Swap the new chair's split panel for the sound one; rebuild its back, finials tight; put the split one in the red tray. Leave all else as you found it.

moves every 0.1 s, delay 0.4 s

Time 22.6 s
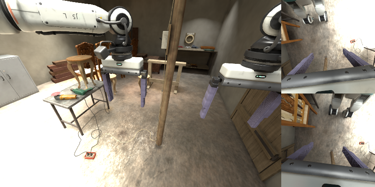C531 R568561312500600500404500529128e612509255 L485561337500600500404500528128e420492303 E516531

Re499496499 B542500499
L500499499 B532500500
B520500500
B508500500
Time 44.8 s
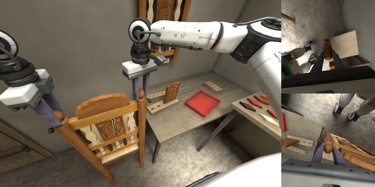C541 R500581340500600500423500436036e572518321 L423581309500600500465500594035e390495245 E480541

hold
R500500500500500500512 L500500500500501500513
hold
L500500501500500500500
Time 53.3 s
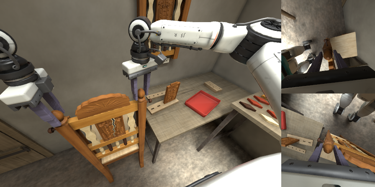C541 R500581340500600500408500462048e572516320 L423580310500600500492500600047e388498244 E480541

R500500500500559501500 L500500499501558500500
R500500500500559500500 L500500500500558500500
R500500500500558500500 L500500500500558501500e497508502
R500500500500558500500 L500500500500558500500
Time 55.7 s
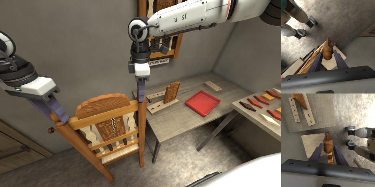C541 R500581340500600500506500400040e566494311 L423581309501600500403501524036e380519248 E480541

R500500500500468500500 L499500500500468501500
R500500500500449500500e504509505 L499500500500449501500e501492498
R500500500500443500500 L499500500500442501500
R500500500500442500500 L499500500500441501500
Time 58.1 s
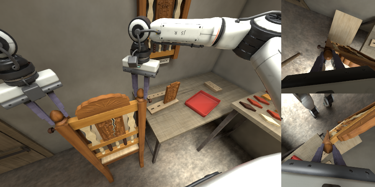C541 R500580340500600500402500518035e572515320 L423580309500600500547500588035e387500245 E480541

R500500500500442500500 L500500500500442500500e510486498
R500500500500451500500 L500500500500451500500
R500500500500474500500 L500500500500474500500
R500500500500492500500
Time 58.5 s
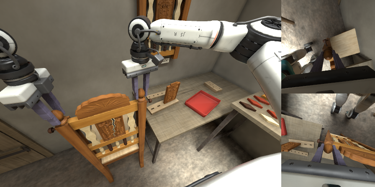C541 R500580340500600500424500435035e572518321 L423580309500600500461500592035e389496244 E480541

L500500500500499500500
hold
hold
R500500500500500500513 L500500500500500500512
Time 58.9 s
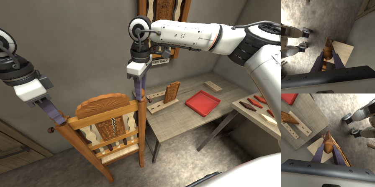C541 R500580340500600500460500408035e572520321 L423580309500600500425500566035e392492244 E480541

hold
hold
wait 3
R500500500500510500500e500495499 L500500500500509500500
R500500500500533500500 L500500500500532500500
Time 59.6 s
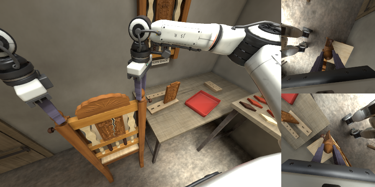C541 R500580340500600500461500408048e572520321 L423580309500600500424500565047e392492244 E480541

R500500500500551500500 L499500500500551501500
R500500500500557500500 L499500501500557500500
R500500500500558500500e500493498 L500500500500558500500
R500500500500558500500 L500500500501558500500
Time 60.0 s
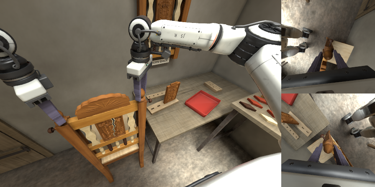C541 R500580340500600500449500414048e572518321 L423580309500600500433500574047e391494244 E480541

R500500500500558500500 L500500500501558500500e494509500
R500500500500558500500 L500500500500558500500
R500500500500558501500e502491497 L500500500500558500500
R500500500500558501500 L500501500500558500500
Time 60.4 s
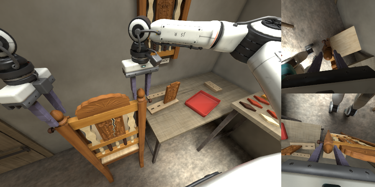C541 R500580340500600500401500484048e572516320 L423580309500600500514500599047e387500245 E480541

R500500500500558500500 L500500500501558500500
R500500500500558500500 L500500500501558500500e496508500
R500500500500558500500 L500500500500558500500
R500499500500558500500e499489496 L500500500500558500500
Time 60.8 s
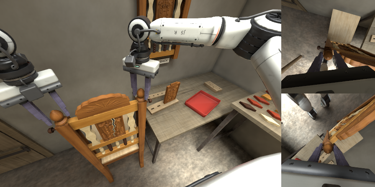C541 R499580340500600500418500558048e572513319 L423580310500600500579500561047e385503245 E480541

R500500500500558500500 L500500500500558500500
R500500500500558500500 L500500500500558500500
R500500500500558500500 L500500500500558500500e498506501
R500500500500558500500 L500500500500558500500
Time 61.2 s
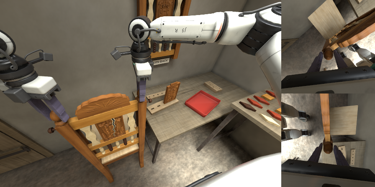C541 R500580340500600500505500600048e571509318 L423580310500600500594500466047e383508246 E480541

R500500500500559500500 L500500500501558500500
R500500500500559500500e497487495 L500500500500558500500e499507501
R500500500500558500500 L500500500500558500500
R500500500501558500500 L500500500500559500500
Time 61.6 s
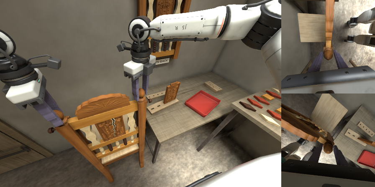C541 R500580340500600500574500568048e571506317 L423580309500600500542500409047e382511246 E480541

R500500500500558500500 L500501500500559500500e499505501
R500500500500558500500 L500500500500558500500
R500499500500558500500 L500500500501558500500
R500500499500558500500e492485492 L500500500501558500500
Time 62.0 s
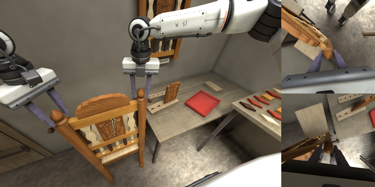C541 R500580340500600500599500484048e570502315 L423580310500600500456500410047e381514247 E480541

R500500500500549500476 L500500500500549501477
R500500500500526500500 L500500500500526501500
hold
R500500500
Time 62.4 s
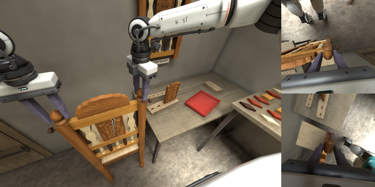C541 R500580340500600500549501413048e568497312 L423580310500600500402500479047e380517247 E480541

hold
L499500500500500500500
R500500500500491500500 L499500500500491500500
R500500500500468500500 L499500500500468500500e501494499
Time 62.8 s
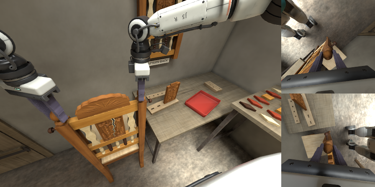C541 R500580340500600501506501400035e566493310 L423580310500600500403500524036e380519248 E480541

R500499500499449500500 L499500500500449500500
R499499500500443500500 L499500500500442500500
R499499500500442500500 L499500500500441500500e502492499
R499499500500441500500 L499500500500441500500
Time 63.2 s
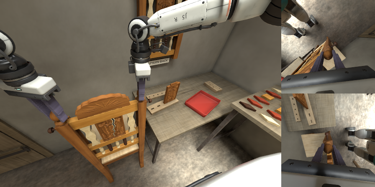C541 R500580340500600501528501404035e567495311 L423580310500600500400500502035e380518248 E480541

R499499500500441500500 L499499500500441500500
R499499500500442500500e502508504 L499499500500441499500e502492499
R499499500500442500500 L499499500500441499500
R499499500500442500500 L499499500500441500500
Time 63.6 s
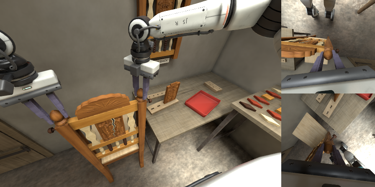C541 R500580340500600500592500462035e569501315 L423580309500600500435500424035e381515247 E480541

R499498500500442500500 L499499500500441500500e503491499
R499498500500442500500 L499499500500441500500
R499498500500442500500 L499499500500441500500
R499498500500442500500e501506502 L499499500500441500500e504490499
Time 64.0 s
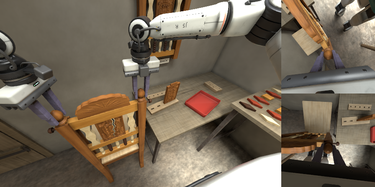C541 R500580340500600500593500538035e570504316 L423580309500600500508500400035e381513246 E480541

R499498500500442500500 L499498500500441500500
R499498500500441500500 L499498500500441500500
R500498500500441500500 L499498500500441499500e505489499
R500498500500442500500 L500498500500441499500
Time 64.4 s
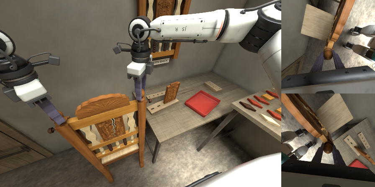C541 R500580340500600500529500596035e571509318 L423580309500600500583500444035e382510246 E480541

R500498500500442500500e501504501 L500498500500441499500
R500497500500442500500 L499498500500442499500
R500497500500442500500 L499498500500442500500
R500497500500442500500 L499498501500442500500e507487498
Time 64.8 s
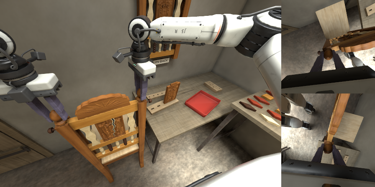C541 R500580340500600500443500582035e572513319 L423580309500600500596500529035e384505245 E480541

R500497500500442500500 L499498500500442500500
R500497500500442500500e500503501 L499497500500441500500
R500497500500441500500 L499497500500441501500
R500497500500441500500 L499497500500442501500
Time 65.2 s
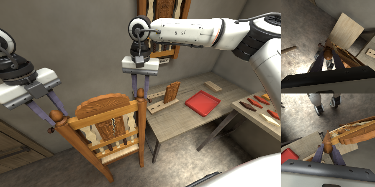C541 R500580340500600500400500496035e572516320 L423580309500600500527500596035e387499245 E480541

R500497500500451500500 L500497500500451500500
R500501499500474500500 L500499500500474500500
hold
R500501500
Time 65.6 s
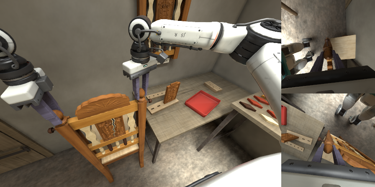C541 R500579340500600500441500420035e572519321 L423579309500600500441500581035e390494244 E480541

R500500500 L500500500500500500500
hold
R500496500500501500500 L500497500
R500486500500504500500e498490498 L500489500
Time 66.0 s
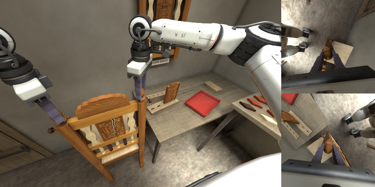C541 R500579340500600500460500408035e572520321 L423579309500600500424500565035e392493244 E480541

R505480501500509500500 L499483500
R516483504500515500500 L495484498
R530491508500520500500 L490489495
R545499513500521500500 L482494492
R553506516499521500500 L476498490
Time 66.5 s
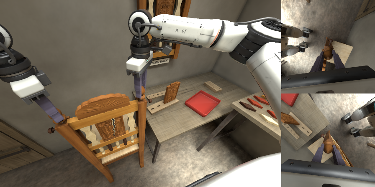C541 R501574340500600500454500411035e572517320 L423575309500600500424500565035e392491243 E480541

R554511516499521499500 L474500489e490502484
R551517514500521499500e536509484 L473500490
R544525512500521499500 L473500489e486510485
R535533510500521500500 L477501491e484514487
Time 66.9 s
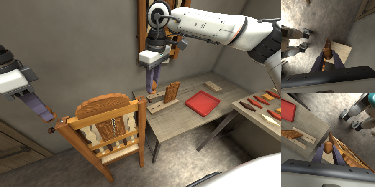C541 R519573345499600500429499430035e587518316 L415572306500600500424500565035e388492237 E480541

R526542507500521499500 L488501495e491509494
R518550505500521499500
R512557503501521500500
R508560502501520500500
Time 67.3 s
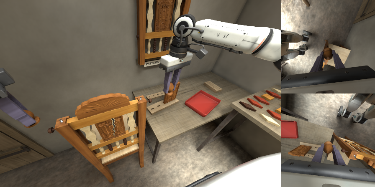C541 R538584351500600500410499457035e601524310 L404572302500600500424500565035e382496230 E480541

R507561501500518500500 L500500500
R507561502501514501500
R507561502501508501500e496517503
R506559501 L500500500
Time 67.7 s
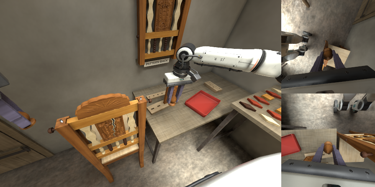C541 R544606352501600500401500484035e604530308 L403572302500600500424500565035e381496230 E480541

R504555501
R503553501
R502549500
R501545500
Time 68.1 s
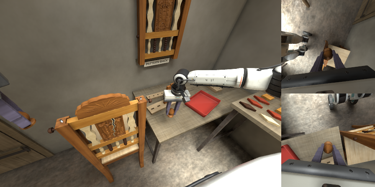C541 R547636353500600499400500502035e602541310 L403572302500600500424500565035e381496230 E480541

R500539500
R500531500
R500521500
R500513501
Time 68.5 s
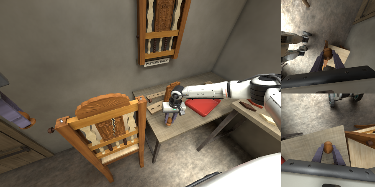C541 R548659353500600499400500502035e597551312 L403572302500600500424500565035e381496230 E480541

hold
R500502500
hold
hold
